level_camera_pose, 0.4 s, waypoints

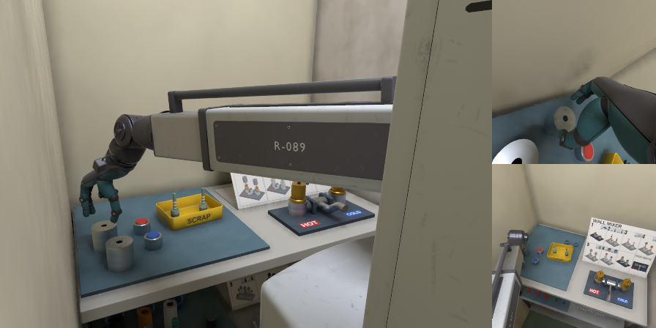R -328 335 722, 0 100 0, -89 0 45, 63, tips 15 9 122, 24 86 123, 6 87 123, -8 31 78, -19 32 71. Base. Camera 433, 1 28 96, 100 -2 0
R418584430500600500411500545063t500500500i500500500m500500500r500500500l500500500 B500500500

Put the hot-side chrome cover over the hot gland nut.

R419584431500600500411500545063r500500499
